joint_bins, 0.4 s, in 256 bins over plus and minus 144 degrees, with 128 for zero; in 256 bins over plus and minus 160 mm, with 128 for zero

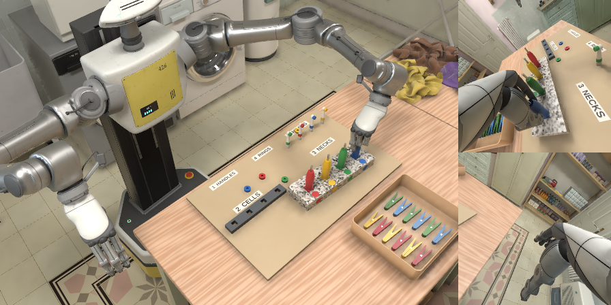R joints 47 96 -19 101 -95 81 -148, 553 -453 249, 0 0 -100, 98 -17 0, 104, tips 9 -10 133, 25 112 135, 7 113 135, -11 113 131. L joints 85 62 -75 67 130 -75 -64, 726 325 105, -1 1 -100, -14 99 1, 17, tips 15 -27 134, 16 -72 136, 7 -49 67, -11 -47 60. Torso joints 620. Base. Camera 1127 -573 1076, -51 45 -73, 71 71 -6

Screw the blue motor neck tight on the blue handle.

128 128 128 128 128 128 128 255 128 128 128 128 128 128 128 128 128 128 128 128 134 136 114 147 111 152 172 48 129 127 128 128 128 128 128 128 128 128 128 128 129 128 128 128
